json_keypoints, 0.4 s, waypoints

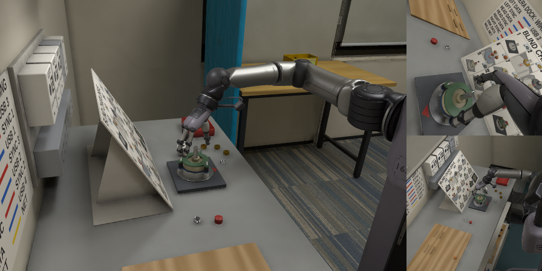R 402 -450 95, 0 0 -100, 98 22 0, 81, tips 12 -11 103, 20 89 104, 6 90 105, -8 34 55. Base. Camera 872 263 546, -51 -74 -43, -83 56 4
{"arm": {"points": [401.6, -449.3, 215.3, 352.5, -460.6, 95.3, 450.7, -438.8, 95.2], "thumb": [12.5, -10.6, 103.1], "index": [20.0, 88.7, 104.4], "middle": [5.7, 89.8, 105.1], "ring": [-8.4, 34.0, 55.4]}, "base": [0.0, 0.0, 0.000]}

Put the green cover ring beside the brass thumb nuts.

{"arm": {"points": [401.7, -448.6, 180.8, 352.5, -459.9, 60.8, 450.7, -438.1, 60.7], "thumb": [12.5, -10.2, 103.1], "index": [20.1, 89.7, 104.4], "middle": [5.6, 89.2, 105.3], "ring": [-8.4, 34.0, 55.5]}}
